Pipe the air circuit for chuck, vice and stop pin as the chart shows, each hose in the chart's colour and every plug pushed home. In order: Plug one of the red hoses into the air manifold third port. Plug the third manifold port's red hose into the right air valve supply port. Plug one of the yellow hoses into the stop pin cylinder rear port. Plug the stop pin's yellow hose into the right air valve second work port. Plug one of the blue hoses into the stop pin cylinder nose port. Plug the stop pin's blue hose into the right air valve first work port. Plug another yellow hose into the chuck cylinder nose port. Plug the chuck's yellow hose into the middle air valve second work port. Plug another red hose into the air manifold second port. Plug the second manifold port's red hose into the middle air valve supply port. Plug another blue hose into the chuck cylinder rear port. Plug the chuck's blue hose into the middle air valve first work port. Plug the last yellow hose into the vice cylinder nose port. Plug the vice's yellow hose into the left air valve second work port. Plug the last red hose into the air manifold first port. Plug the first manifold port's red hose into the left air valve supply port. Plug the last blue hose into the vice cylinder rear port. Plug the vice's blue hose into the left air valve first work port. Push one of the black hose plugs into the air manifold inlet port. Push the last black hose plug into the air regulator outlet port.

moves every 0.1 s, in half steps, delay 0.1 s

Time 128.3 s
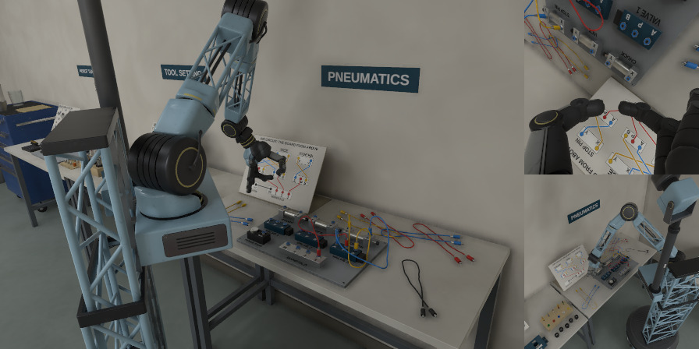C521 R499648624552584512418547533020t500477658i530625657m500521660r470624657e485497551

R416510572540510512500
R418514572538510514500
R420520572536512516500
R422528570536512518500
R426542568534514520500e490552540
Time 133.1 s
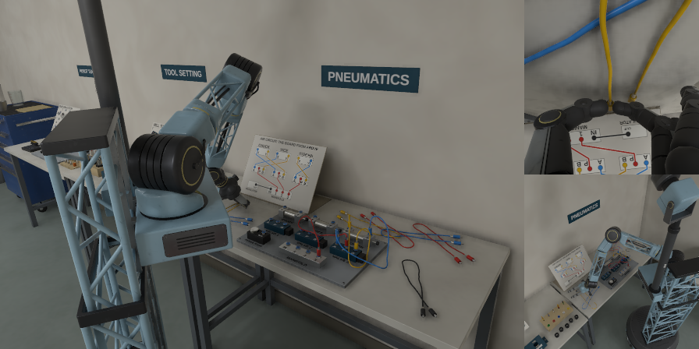C521 R463691655537580547434487574005t500483657i530614665m500511660r470614665e479537575

R500440500t500507497i500492505m500490495r500493504
R500448500t500507496i500493504m500489494r500494504
R500470500t500508496i500492504m500488494r500493504
Ri500492504r500494504
Rr500493504
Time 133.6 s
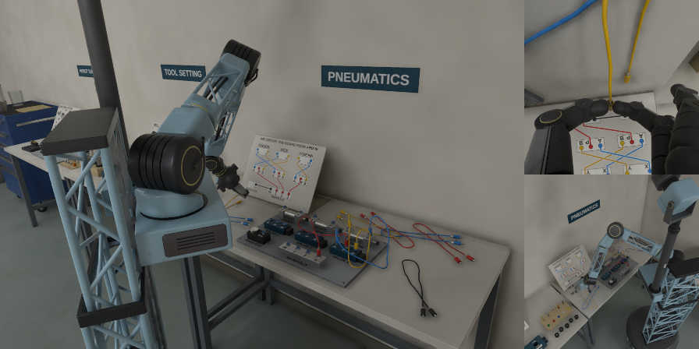C521 R463680655537580547434487574005t500483658i530602672m500511660r470604671e479529572

Ri500495503m500488493r500493504
R498494496i500496502r500493503
R488460492500508500500e496474490
R474422488500516500500
R462394482500520500500t500508495i500499501m500487492
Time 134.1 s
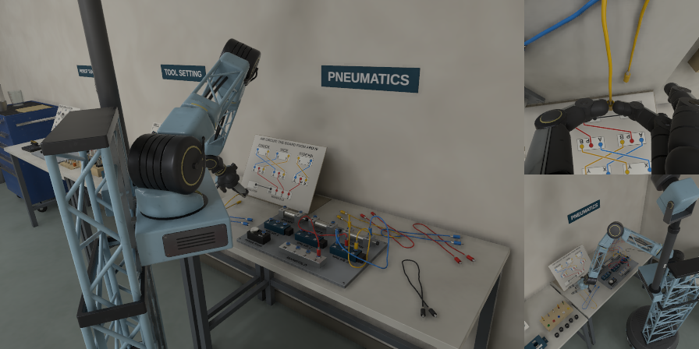C521 R461675654539580545437487576005t500483658i530596675m500511661r470595676e478524570

R454392478500522500500t500510494m500485490
R452394476500524498500t500511493m500482489
R450394476500526498500t500512493m500481488e462436476
R448392474498526498500t500513492i500501500m500480487r500501500e466440474
R450392474498526500500t500514492i500502499m500479487r500502499e468444472
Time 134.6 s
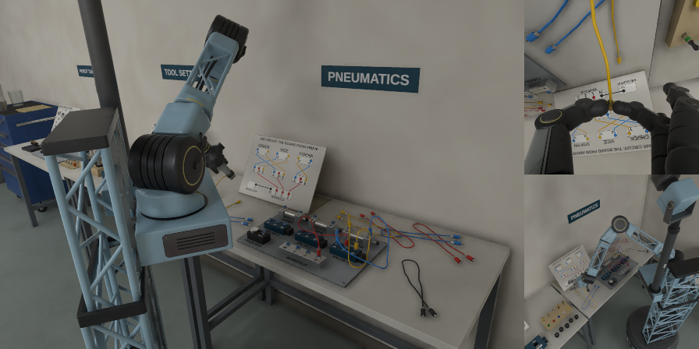C521 R450649648547580538453487587005t500483658i530595676m500511661r470594676e469506563

R456392478498526500500m500478486r500503499e468446470
R462388480500526500500t500514491e470448468
R468386480500528498500t500515491m500477485r500501500e472448466
R472384478500528498500t500515490m500476484e476452466
R476384478498528500500
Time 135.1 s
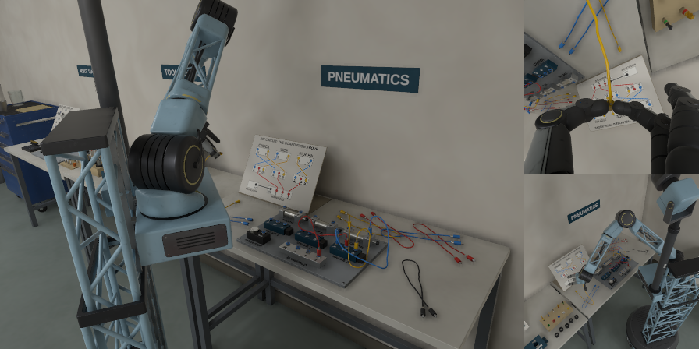C521 R440621642554580527473486595005t500484658i530597675m500512661r470598675e462493555

R478384478498526500500t500516490i500499500m500475483r500498501
R484384476498526500500
R484382476500526498500e482460464
R484382478500526498500i500499501r500498501e484466466
R484382480498526498500e482470470
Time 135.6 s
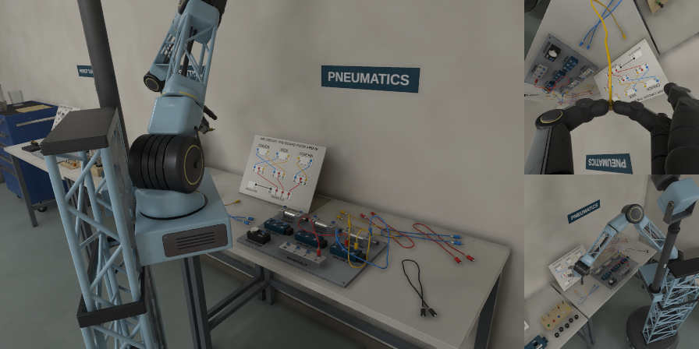C521 R435593636558580514494486599004t500484658i530596676m500512661r470596676e458481545

R482382480498526500500e478472472
R484382484498526500500e478474476
R492388488500524498500e480480480
R498396492500522500500e486486486
R506404496500520502500
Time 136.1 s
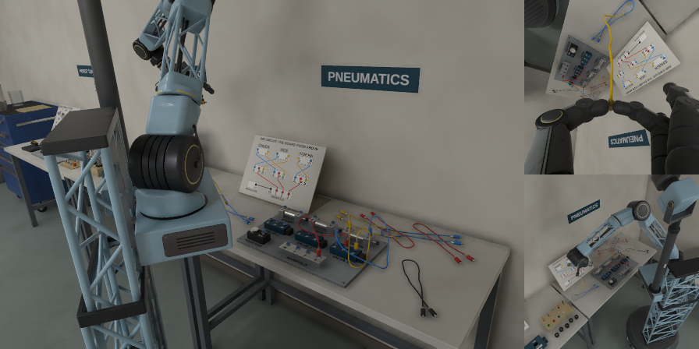C521 R432564632560580502515487598004t500484659i530595676m500511661r470595676e453475538

R516408498500520506500
R528416502500518510500
R538422506502518514500
R548438510502516514500
R554454512504514514500t500514490i500499500m500477484
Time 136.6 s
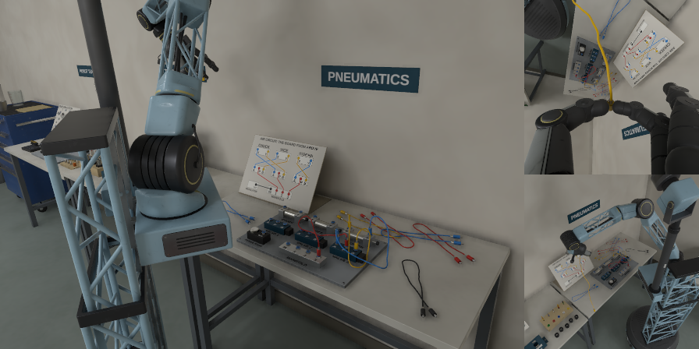C521 R437543632552585494531488594004t500484659i530595676m500511661r470595676e455472534

R556472514504514512500t500512492i500498500m500481488r500499500e532502496
R556482516504512512500t500509494i500497501m500485491r500497501
R556494516504512510500t500508495i500499500m500488493r500498501
R556500514504512510500r500501500
R554506514504512510500i500501500
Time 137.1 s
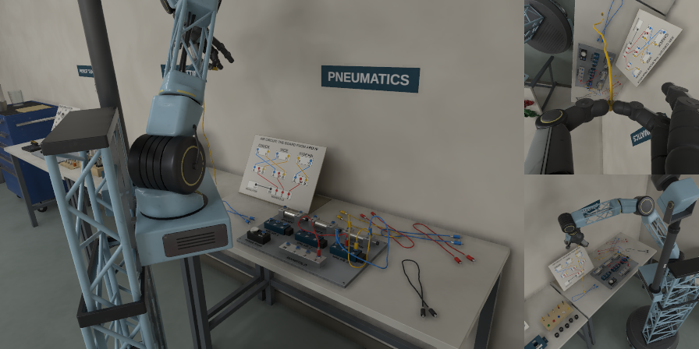C521 R451538636542590491543489590004t500484659i530592677m500511661r470593677e463473533

R556512514504512512500
R556526514506512512500
R554540514508514514500
R546566508508516516500e548512496
R538590504510520518500t500509494i500501499m500485491e552512494
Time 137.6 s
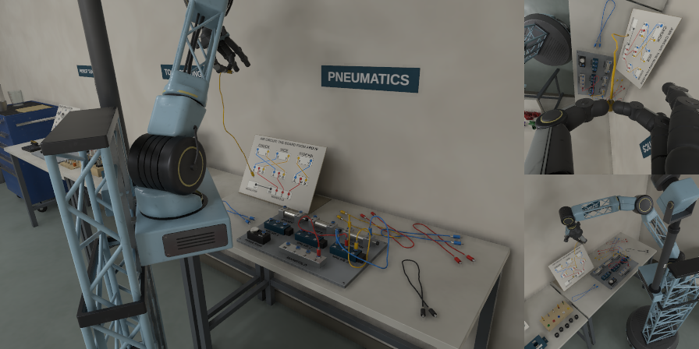C521 R464544639531595492554490584004t500484659i530594677m500511661r470594677e472475533

R524608500512520520500i500500499m500486491r500499500e548508488
R508612494514522520500m500485491e542504484
R500614486516522520500t500511493m500483489e540502482
R502608486514520518500t500512492i500501500m500481488r500501499e538502482
R504570490510514512500t500514491m500478486
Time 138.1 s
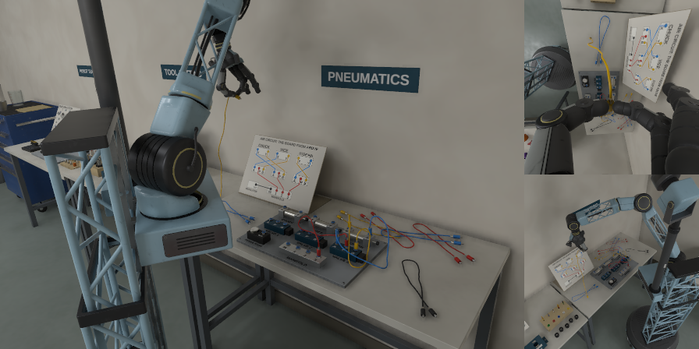C521 R468572639514599497570492571004t500484659i530593676m500511661r470593677e482477530

R500528496506506506500t500515490m500476484
Rt500516489m500475483r500501500
Rt500513491i500499501m500480486r500499501
Rt500510494i500496502m500485491r500496502
R500504498t500508495i500497501m500488493r500497501
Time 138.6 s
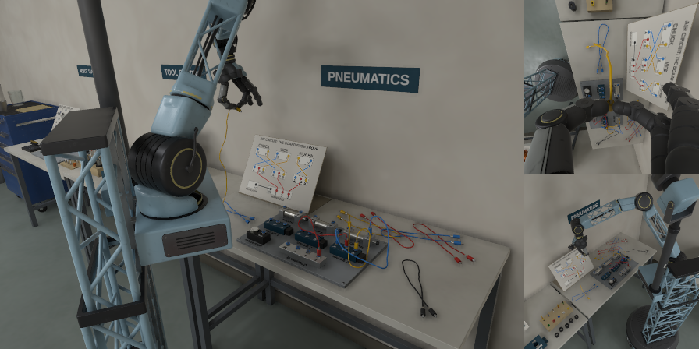C521 R468578638511599500573492568004t500484659i530594676m500511661r470594676e484477529

R504540494506508506500i500499500r500499500
R510584488512516514500i500501499r500502499
R526612484516522518500t500509494i500502499m500486491
R538612480518524518500t500510493i500502499m500484490e550512482
R554602476522526518500t500512492m500482488e556510472
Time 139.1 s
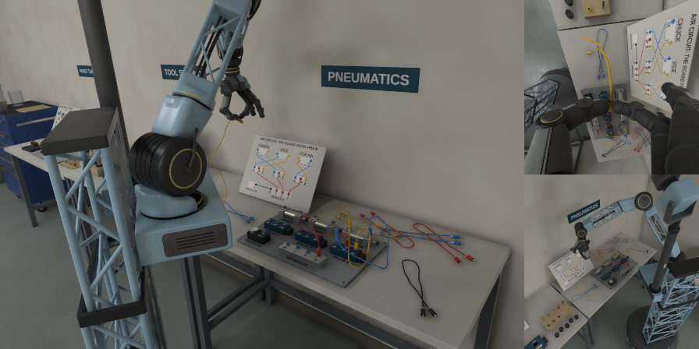C521 R471595636503600507581493559004t500484659i530593677m500511661r470593677e490479527

R568592470522526516500t500513491m500479486r500501500e558508464
R582582466524526516500t500514490m500477484
R586576464524524514500t500516489m500475482
R592572464524524514500
R594570464524524512500
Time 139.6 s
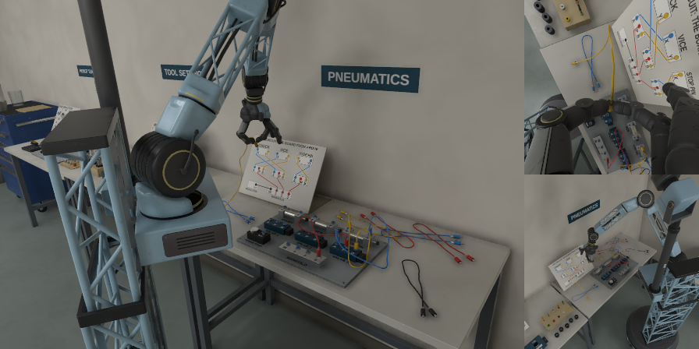C521 R489616629494596526592495539004t500484659i530594676m500511661r470594676e504481518

R594570464524526512500
R592572466524526510500
R590576468524524508500
R586580470526524506500
R580584470526524506500
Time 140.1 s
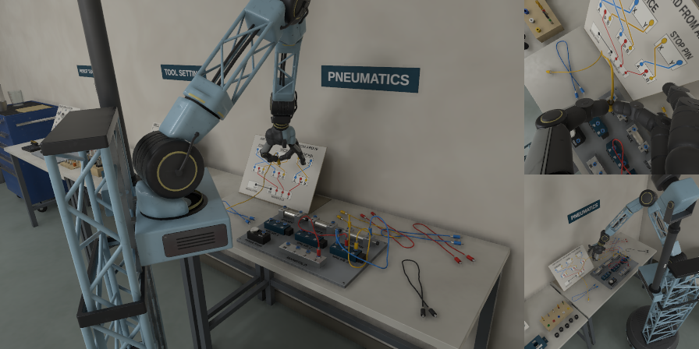C521 R512635622493588546598498518004t500484659i530594676m500511661r470594677e517488513

R570590470524524504500
R556602472524524502500e518554550
R540608478524524502500e512566566
R526604486520518500500
R518592490514514500500
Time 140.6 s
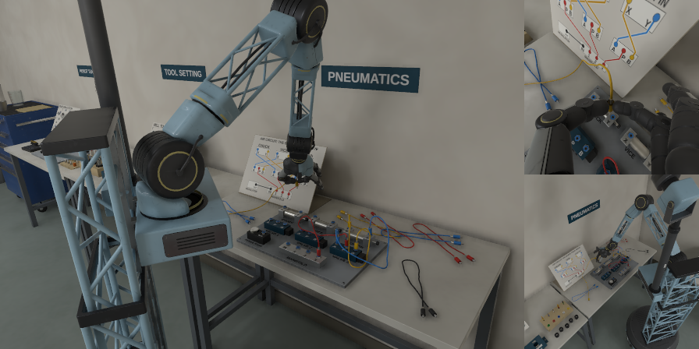C521 R526659616501577564600500498004t500484659i530594676m500511661r470594677e525503522

R510576494
R502560496
R500534498
R500512500t500513491i500499501m500479486r500499500
R500500500t500510493i500497502m500484490r500496501
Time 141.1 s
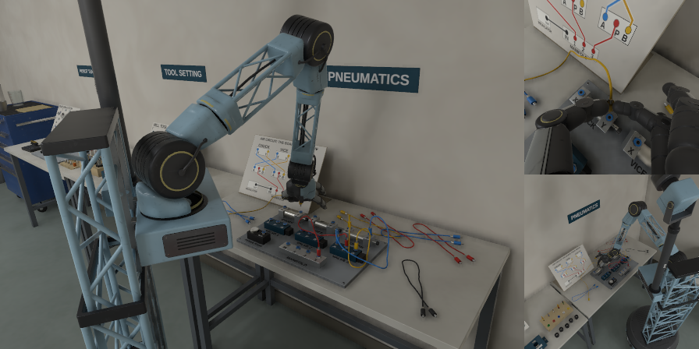C521 R528674615504574567600500493004t500484659i530594676m500511661r470594677e528514528

Rt500508495i500498501m500488493r500497501
Ri500499500r500500501
R500502498i500501499r500502499
R500504492
R498508486
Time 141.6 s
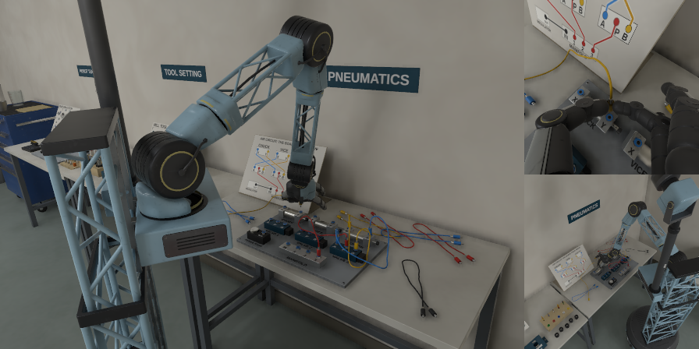C521 R528674615504574567600500493004t500484659i530593677m500511661r470593677e528514528

R498510484
R498510486
R500510494
R500510498e496506512
R500510500e496506512
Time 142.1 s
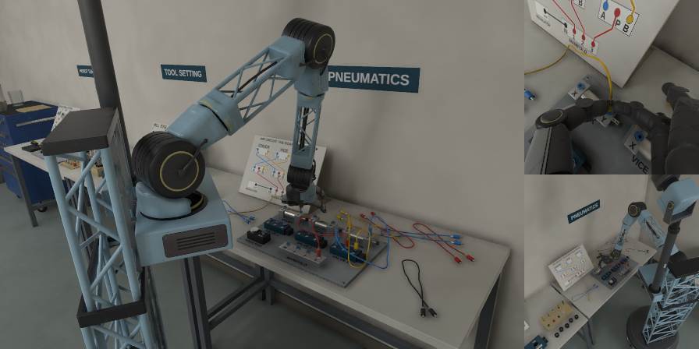C521 R528677612504574567600500493004t500484659i530593677m500511661r470593676e529516529

R498508498e498506508
R500504494e502504500
R500502490t500509494i500501500m500486491r500501500e502502498
R498502490t500510493m500484490e502500498
R498502490t500512492i500501500m500482488e502500498
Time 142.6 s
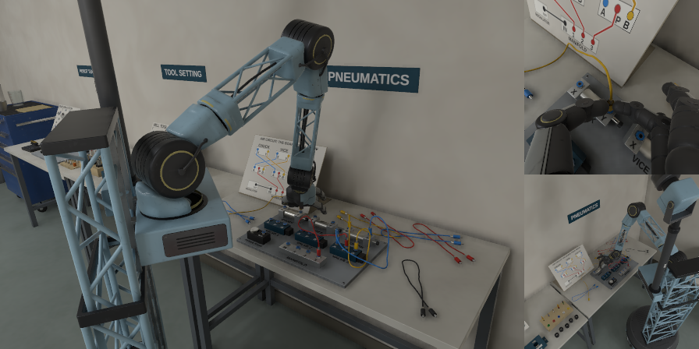C521 R528678611504574567600500493005t500484658i530594676m500512661r470594676e529516529

R498504488t500513491m500479486e502502498
Rt500514490m500477484e502504498
R500506494t500516490m500475483
R500510500
R500516498
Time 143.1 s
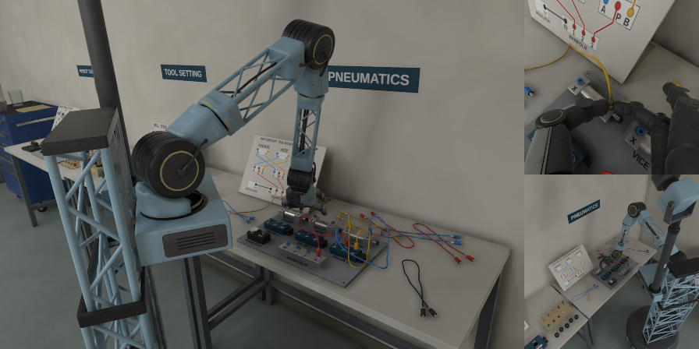C521 R528678610504574567600500493005t500484658i530594676m500512661r470594676e529516529

R500520498
R500520498
R500516500
hold
hold
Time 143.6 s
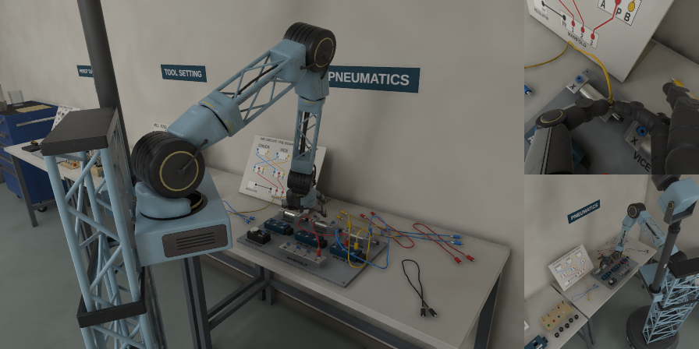C521 R528680610504574567600500493005t500484658i530594676m500512661r470594676e530518530

hold
hold
R500510502
hold
hold
hold
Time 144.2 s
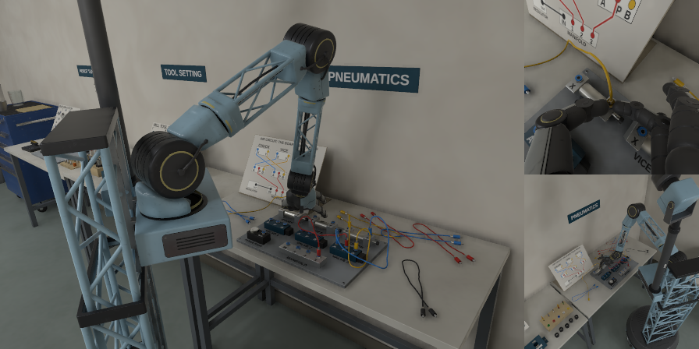C521 R528681610504574567600500493005t500484658i530594676m500512661r470594676e530519530

hold
R500504500
R500500500
R500498500
R500496500
Rt500512492i500499500m500479486r500499501
Rt500510494i500498501m500484490r500498501
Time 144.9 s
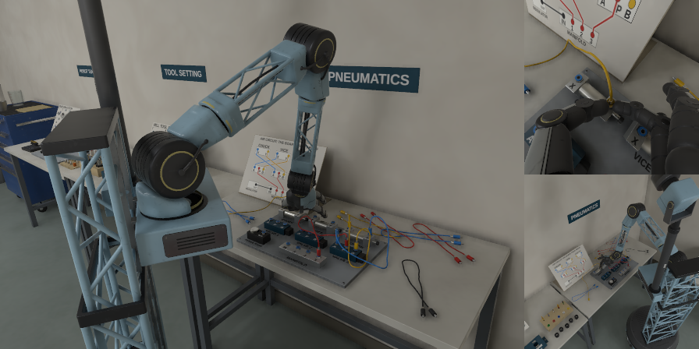C521 R528681610504574567600500493004t500484659i530594677m500511661r470594677e530519530

Rt500511493i500499500m500481488r500499500
Rt500513492m500479486
Rt500514491i500501500m500477484r500501499
Rt500516489m500475482
R500502500i500501500
R500506500t500513491m500478485
Rt500506497m500490495
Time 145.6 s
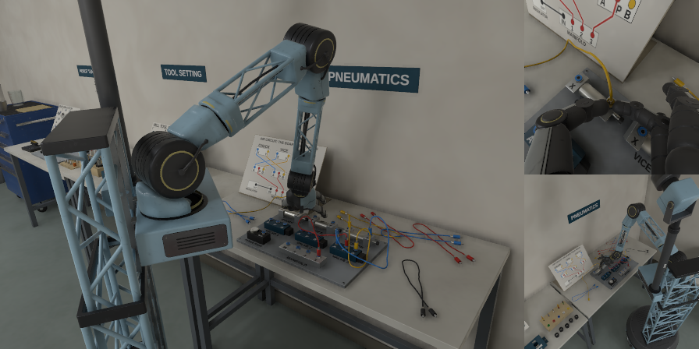C521 R528681610504574567600500493004t500484659i530594677m500512661r470594676e530519530

R498504500t500499500m500500501
Rm500501500
R496502500t500499500
R498492494t500498500m500502500
R498476486t500497500i500502499m500503500r500502499
R496456478t500494500i500509496m500507499r500509496
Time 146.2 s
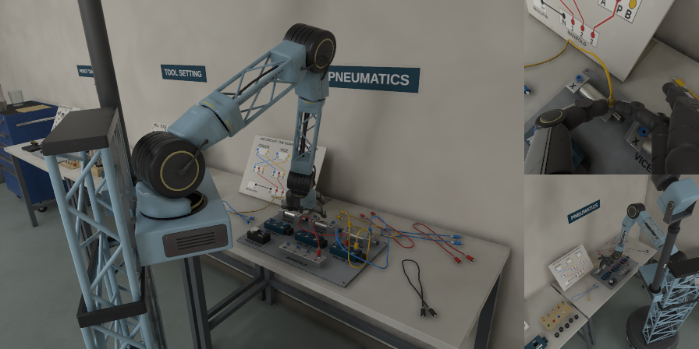C521 R527680609504574567600500493007t500482659i530594677m500513662r470594676e530517529

R492438476i500517491m500507499r500516492
R476426476t500497499i500517490m500505499r500521488
R462420480i500516490r500519487e454422478
R466442488500500500500i500514490r500514489e460442490
R484474496i500511491r500509493
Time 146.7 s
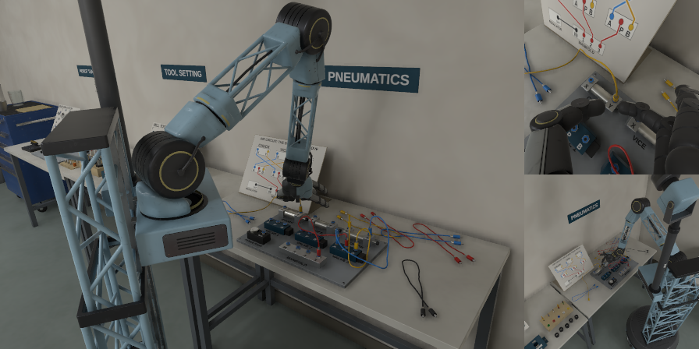C521 R522663604505574567600500493019t500478658i530615665m500520660r470617663e522500523

R498498500i500507494r500506496
Ri500504496
Rr500501499
Rm500499500
R500498500t500499501i500501499m500501500r500502498
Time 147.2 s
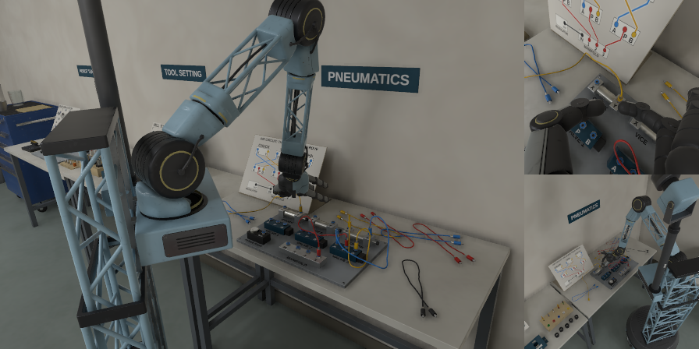C521 R521662603505574567600500493019t500478657i530624657m500520660r470623659e522500523

R480478498498502500500
R452452494496506500500t500499500r500504496
R440442498490510500500
R448452504484516500500e402434520
R458462510480520500500e394442528
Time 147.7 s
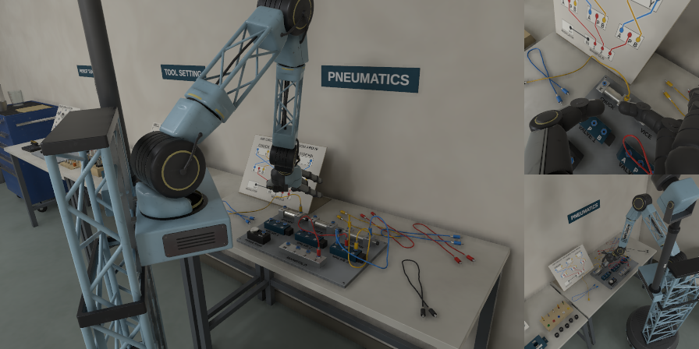C521 R512653603508577563599500488021t500477658i530624657m500521660r470622659e508488525

R458474512482520500500e394454534
R460482514482518502500e396466538
R462490514484518502500e400476540
R464490516484516502500
R462492516484516502500
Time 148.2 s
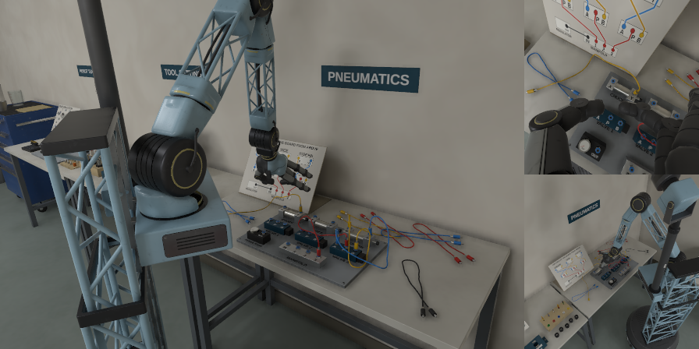C521 R503649606515585550596499472021t500477658i530624657m500521660r470622659e484480533

R464494516486514502500
R466498516486514502500
R468498514486514502500
R466496516486516502500
R464496514486516502500
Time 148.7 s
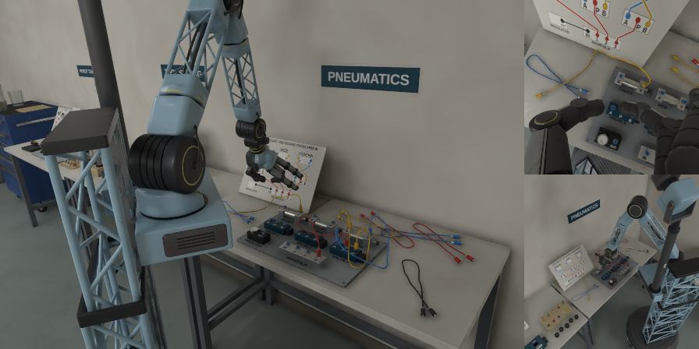C521 R494648609518591537592498461021t500477658i530624657m500521660r470622659e463479541

R464498516486514504500
R466498516486514504500
R460498518484518506500e406518526
R448498522482522508500e408522524
R440498526478526508500e418526524
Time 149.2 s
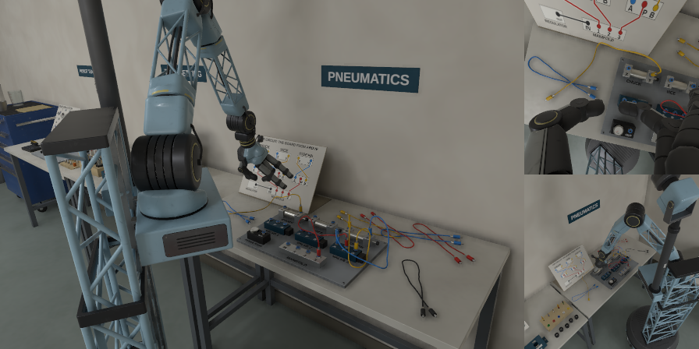C521 R484647613517596523586497448021t500477658i530624657m500521660r470622659e440482547

R436498528476528510500e426532528
R432498530476530514500
R430502530476530516500
R432504530478530518500
R432508530478530518500
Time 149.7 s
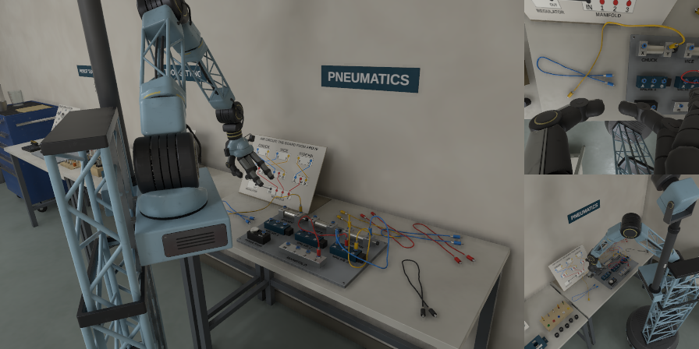C521 R467647620509600500570494429021t500477658i530624657m500521660r470622659e427490554

R432508528480528520500
R434512528480528522500
R436518528482530524500
R438526528484530524500
R440534526486530526500
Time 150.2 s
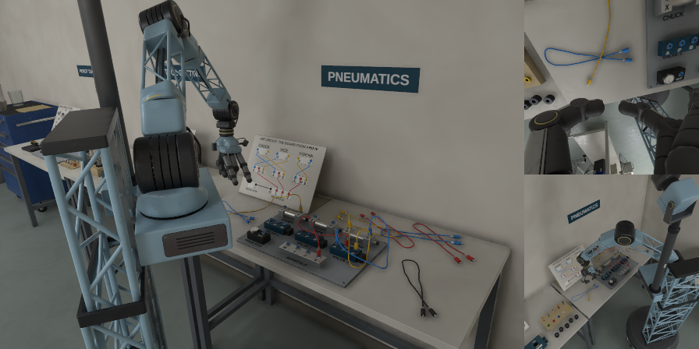C521 R449650627490598483551491414021t500477658i530624657m500521660r470622659e427501563

R448542522486530526500
R460554516488530528500
R470566512488530528500
R482574508490532528500
R490578506492532528500
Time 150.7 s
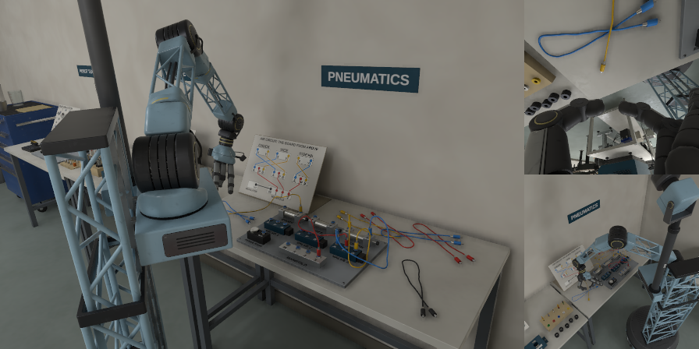C521 R437662631464591478530488405021t500477658i530624657m500521660r470622659e437517573

R494578504494530528500
R496580502496526526500e566572528
R500566500498520520500
R500538498
hold
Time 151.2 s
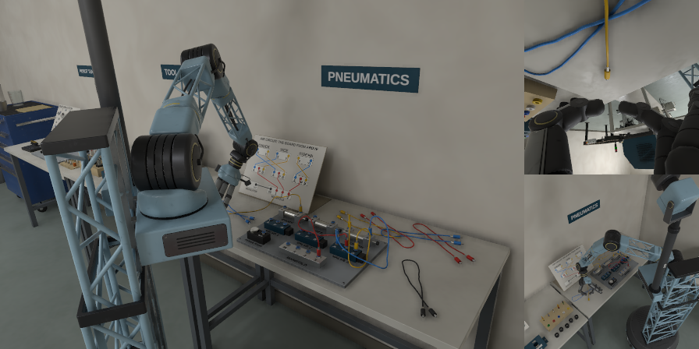C521 R435680632443581483511487402021t500477658i530624657m500521660r470622659e450532579

hold
R502500500
R502502500
R502516500
R502534500502502500500
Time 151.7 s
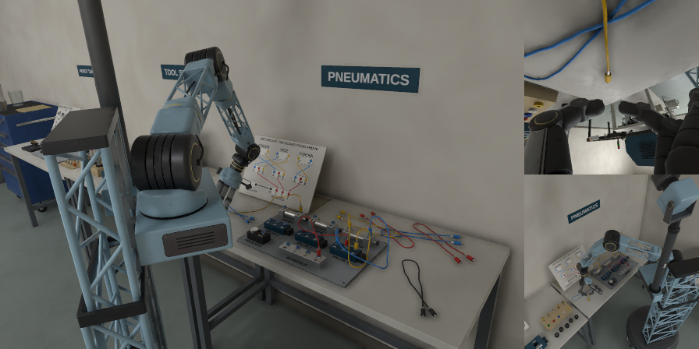C521 R435681632443580484511488401021t500477658i530624657m500521660r470622659e451533579

R504548502
R504550502500504500500
R502544500
R502538500
R502528500
